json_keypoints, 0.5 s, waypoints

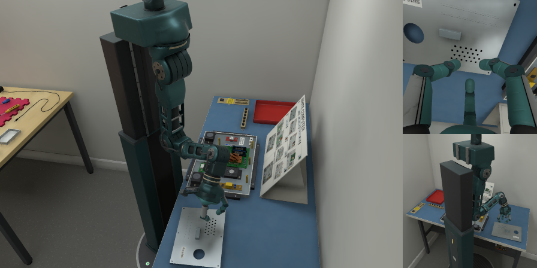R 297 -80 87, -3 2 -100, -27 96 2, 38, tips 0 -27 153, 24 14 152, -23 13 152. Base. Camera 811 -628 1043, -55 56 -62, 74 67 -5
{"arm": {"points": [300.0, -81.7, 207.0, 304.6, -107.6, 86.5, 289.1, -52.0, 87.7], "thumb": [0.0, -27.3, 152.7], "index": [23.6, 13.6, 152.2], "middle": [-23.3, 13.5, 152.4]}, "base": [0.0, 0.0, 0.000]}

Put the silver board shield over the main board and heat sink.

{"arm": {"points": [280.8, -148.4, 172.7, 282.5, -177.3, 52.7, 277.3, -119.5, 52.7], "thumb": [0.0, -27.7, 152.6], "index": [22.9, 13.5, 152.2], "middle": [-22.7, 13.3, 152.3]}, "base": [-0.2, 0.0, 0.000]}
